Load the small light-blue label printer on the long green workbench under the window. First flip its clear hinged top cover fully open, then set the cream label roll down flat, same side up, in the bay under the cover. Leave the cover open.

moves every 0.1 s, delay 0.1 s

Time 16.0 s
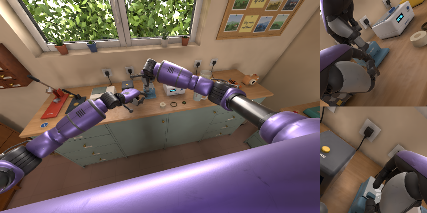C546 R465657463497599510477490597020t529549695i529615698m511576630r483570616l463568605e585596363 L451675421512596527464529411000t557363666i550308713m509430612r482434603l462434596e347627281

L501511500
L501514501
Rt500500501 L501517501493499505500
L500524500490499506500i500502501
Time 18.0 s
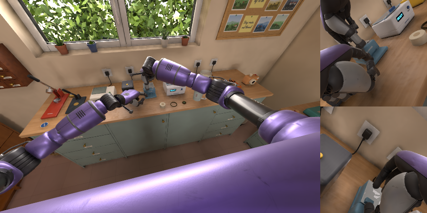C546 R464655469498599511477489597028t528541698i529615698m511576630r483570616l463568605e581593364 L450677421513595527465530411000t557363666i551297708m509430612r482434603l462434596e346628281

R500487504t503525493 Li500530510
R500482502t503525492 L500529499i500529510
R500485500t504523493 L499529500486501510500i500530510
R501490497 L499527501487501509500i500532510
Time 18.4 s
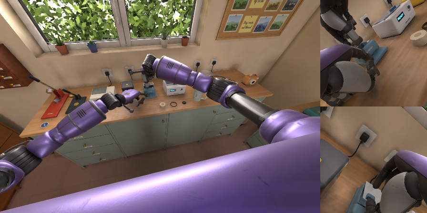C546 R464649469497599511477488597017t528552694i529615698m511576630r483570616l463568605e582591365 L451677422513596526466529411000t557363666i551300709m509430612r482434603l462434596e347628282

R502493493t504514496 L499524500489501509500i499534510
R501498490t503507499 L500520499490501508500i498534510
R502503489t501498502 L501516498491501507500i498533510
R502510492t498487504 L501513498492501507500i497533509
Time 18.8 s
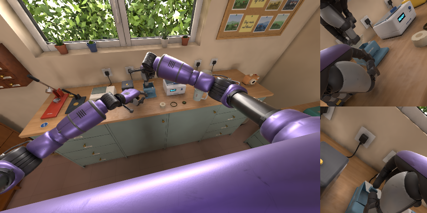C546 R465647464497599511477489597002t532568690i529615698m511576630r483570616l463568605e585591365 L451676423513595528466531411000t557363666i552306711m509430612r482434603l462434596e347628281

R501516498t497484504 L500511497493501506500
R497517506t498487503e482502499
R495512514500500500500t499493502 L499513495
R495498519502500500500
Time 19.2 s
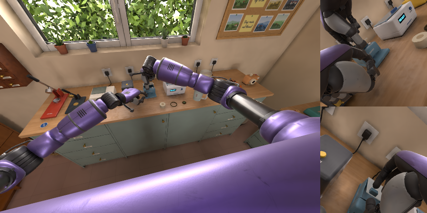C546 R465653465498599510477490597018t530551695i529615698m511576630r483570616l463568605e584593364 L451675423513595528466531411000t557363666i551311713m509430612r482434603l462434596e348628281

R496485520504500501500 Li497526507
R496475520506500502500 L499514494494501505500i497525507
R497475521507501502500t501509499
R497480523508501502500t501513498 Li498524506
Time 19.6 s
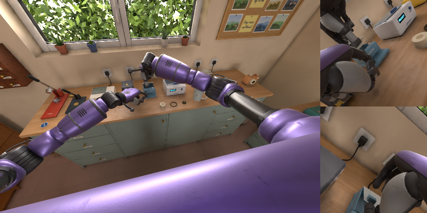C546 R463646473497599514477485596028t529541696i529615698m511576630r483570616l463568605e580590365 L451674423512595528466530411000t557363666i550311714m509430612r482434603l462434596e348627283

R495485523509500502500t500509499 Li498523506
R495484520509500502500t500505499e486496499 Li498521505
R495486518509500503500e485497500 Li498520505
R496491515507500502500t500500499 Li498519505
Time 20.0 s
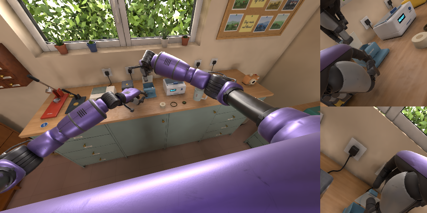C546 R461640483495597524477475594016t529554695i529615698m511576630r483570616l463568605e578587365 L451675423512595528465530411000t557363666i550312714m509430612r482434603l462434596e348628282

R498497511505500502500t500499500 L498515496
R498497509505500502500t500497500 Li499518505
R499497507t500497501
R499499504503501501500t500497501 Li499517504
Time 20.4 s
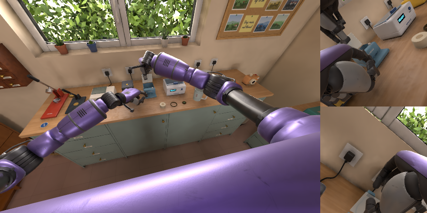C546 R460638489493595530478469592017t529552695i529615698m511576630r483570616l463568605e576586365 L451675423512595528465531411000t557363666i550311714m509430612r482434603l462434596e348628282

Li499516504
R500500498
Li498516505
Li498515505
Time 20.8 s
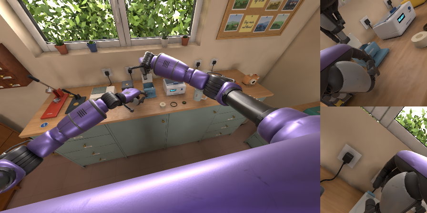C546 R459638490493594532479467592019t529550696i529615698m511576630r483570616l463568605e576587365 L451675423512595528465530411000t557363666i550310713m509430612r482434603l462434596e348628282

hold
hold
Li499515504
R500500499
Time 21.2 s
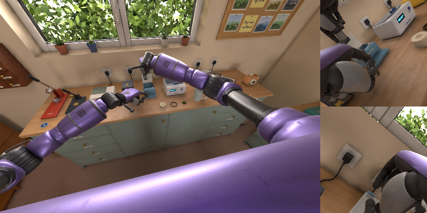C546 R459638490493594532479467592019t529550696i529615698m511576630r483570616l463568605e576587365 L451675423512595528465530411000t557363666i550309713m509430612r482434603l462434596e348627281

Li499514504
hold
R500500500
Li499513505
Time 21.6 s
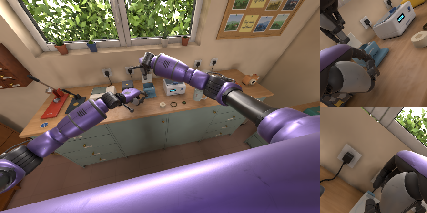C546 R459638490493594532479467592019t529550696i529615698m511576630r483570616l463568605e576587365 L451675423512595528465530411000t557363666i550309713m509430612r482434603l462434596e348627282

hold
R500496497 L499508496
R501491495 L499501495
R503486492 L499487493i499513504
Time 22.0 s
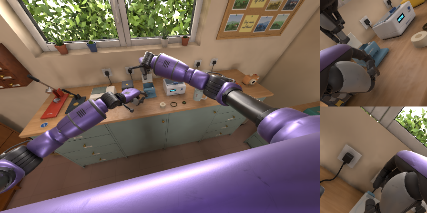C546 R459637489493594532479467592019t529550696i529615698m511576630r483570616l463568605e576587365 L451675422512596527465530411000t557363666i550308713m509430612r482434603l462434596e347627281

R505482488499500500500 L499472491
R507482481498501500500 L494461490495499503500i500509502e497475519
R511487475497502499500e502495501 L488456489496498502500i501492497e493474516
R515494471495503499500e505498501 L478459487495496502500i501487496e489475510
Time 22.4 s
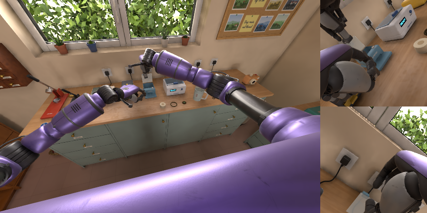C546 R462630484492594532480467592019t529550696i529615698m511576630r483570616l463568605e581586365 L449663418509597523466525409000t557363666i549322717m509430612r482434603l462434596e345622284

R517498467494504499500e505502500 L468464484494495502500i501487496
R519499465493505498500e505503499 L461466484493494502500
R519500464493505498500e504500500 L460468483493494501500
R519498465492504497500 L460468484493494501500
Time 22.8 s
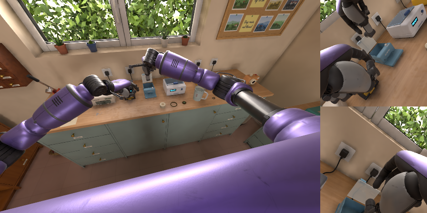C546 R470629470494596528487471595019t529550696i529615698m511576630r483570616l463568605e590588365 L435648411506598518473519406000t557363666i551308713m509430612r482434603l462434596e337613283

R519499465492504497500 L460468483493493502500
R519499465492504497500 L459468483493493502500
R519499464492505497500 L460467483493493502500
R519498465492505498500e501498501 L459468484493493502500
